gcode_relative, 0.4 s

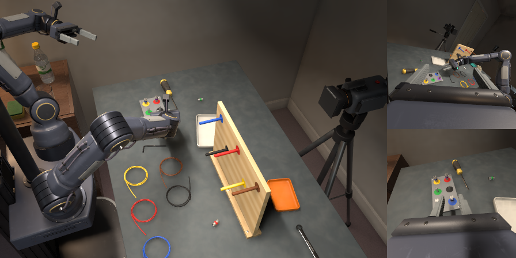R 513 71 93, 17 82 -54, 98 -20 -1, 34. L 286 335 328, 70 -70 -12, -61 -69 39, 110. Base. Camera 249 -909 1123, 25 62 -75, 93 -36 2

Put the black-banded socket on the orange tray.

T1 G91 G1 X2.8 Y6.7 Z-11.0
